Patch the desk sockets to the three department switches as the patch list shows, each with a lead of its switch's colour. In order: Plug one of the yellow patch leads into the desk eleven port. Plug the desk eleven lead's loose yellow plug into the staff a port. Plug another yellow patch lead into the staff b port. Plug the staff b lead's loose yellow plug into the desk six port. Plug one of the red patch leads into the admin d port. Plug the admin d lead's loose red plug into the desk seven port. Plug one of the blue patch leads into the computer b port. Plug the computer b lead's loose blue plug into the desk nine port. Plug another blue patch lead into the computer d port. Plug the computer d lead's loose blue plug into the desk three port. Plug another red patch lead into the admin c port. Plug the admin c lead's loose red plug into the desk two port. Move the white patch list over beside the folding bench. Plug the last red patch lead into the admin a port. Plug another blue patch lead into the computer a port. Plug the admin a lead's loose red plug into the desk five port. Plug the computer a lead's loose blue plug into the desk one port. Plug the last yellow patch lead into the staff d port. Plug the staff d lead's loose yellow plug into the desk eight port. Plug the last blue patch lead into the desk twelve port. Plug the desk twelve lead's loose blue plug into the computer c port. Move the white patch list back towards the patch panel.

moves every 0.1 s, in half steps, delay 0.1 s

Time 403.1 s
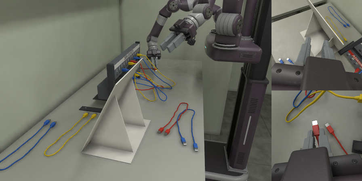C525 R532626607506572431400500491014e564526640 L529557464430553452443500582029e600469517

R539478516500518500500
R556468522500526500500
R567462531500534500500e535434536 Le502500501
R573460538498536499500
R573460547498538499500
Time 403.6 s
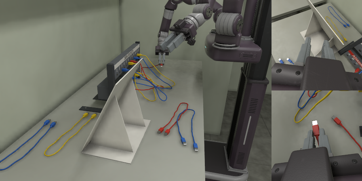C525 R545619613489572431401500515014e570513646 L529557464430553452443500582029e600469517

R571460555500538500500
R569460558500538500500
R568464560497538501500
R564464563497538501500
R563464565500538500500
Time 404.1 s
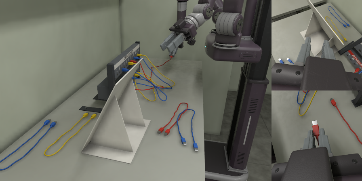C525 R564609629464571439413499550014e588500660 L529557464430553452443500582029e600469517

R562464566500538500500
R563466565498538499500
R559468560498534499500
R551472554500530500500
R536480539500522500500
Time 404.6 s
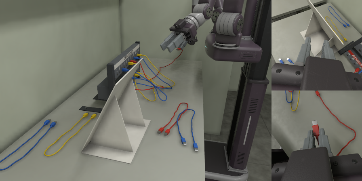C525 R580599646446570454435499576014e612491670 L529557464430553452443500582029e600469517

R521488525500512500500
R508494511
R503498504500502500500
hold
hold
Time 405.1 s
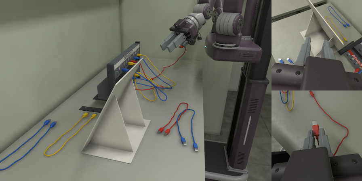C525 R584597650442570459442499581014e620488671 L529557464430553452443500582029e600469517

R500498500
B500502500
B498507500
B496514500
B494522500
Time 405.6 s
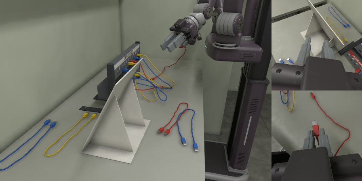C525 R584598649442570459442500581014e620488670 L529557463430553452443500582029e600469516

B492530500
B489537500
B488543500
B486549500
B485554500
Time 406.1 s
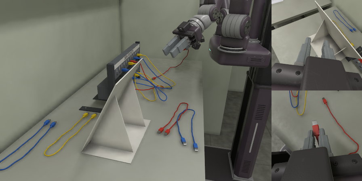C525 R585597629442570459442499581014e620488652 L530557442430553452443500582029e600469498

B484559500
B483562499
B482565499
B481567500
B481569500
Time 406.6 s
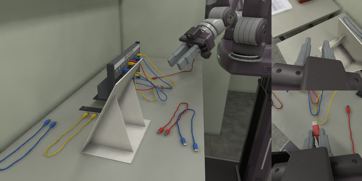C525 R586597594442570459442499581014e621488619 L530557408430553452443500582029e601469465

B481569500
B481568500
B481566500
B482565500
B483562500
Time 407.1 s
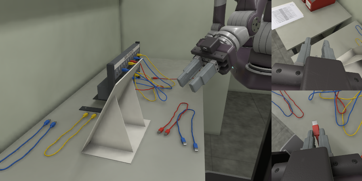C525 R586597555442570459442499581014e622488580 L531557369430553452443500583029e602469426

B484557500
B485552499
B487547499
B489542500
B491535500
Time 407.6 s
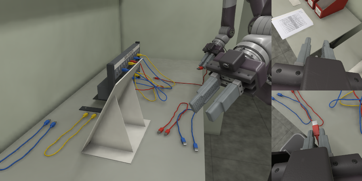C525 R587597525442570459442499581014e623488549 L531557339430553452444500583029e602469395

B492528500
B494520500
B496512500
hold
hold
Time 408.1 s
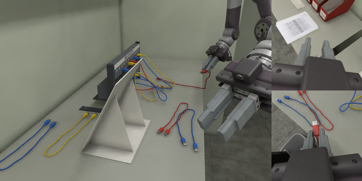C525 R588597513442570459442499581014e623488535 L532557327430553452444500583029e603469381

hold
hold
hold
hold
hold
